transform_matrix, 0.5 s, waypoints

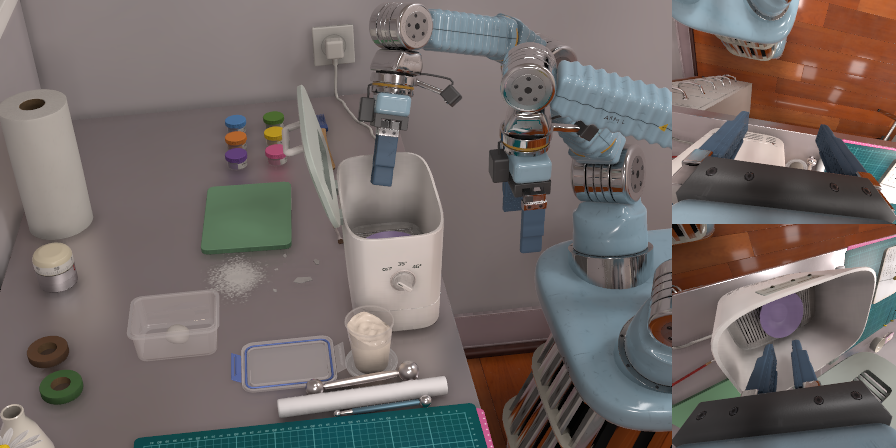R 529 124 922, 21 44 -87, 2 89 45, 24. L 349 259 908, 0 0 -100, 0 100 0, 94. Camera 668 1432 1719, -4 -83 -55, -99 9 -6
right matrix: -0.977 0.020 0.211 0.529 0.113 0.892 0.438 0.124 -0.179 0.452 -0.874 0.922; gripper: 0.024
left matrix: -1.000 0.000 -0.002 0.349 0.000 1.000 -0.002 0.259 0.002 -0.002 -1.000 0.908; gripper: 0.094

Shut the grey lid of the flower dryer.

right matrix: -0.985 0.064 0.158 0.548 0.164 0.614 0.772 0.082 -0.048 0.787 -0.615 0.973; gripper: 0.027
left matrix: -1.000 0.000 -0.001 0.349 0.000 1.000 0.000 0.259 0.001 0.000 -1.000 0.908
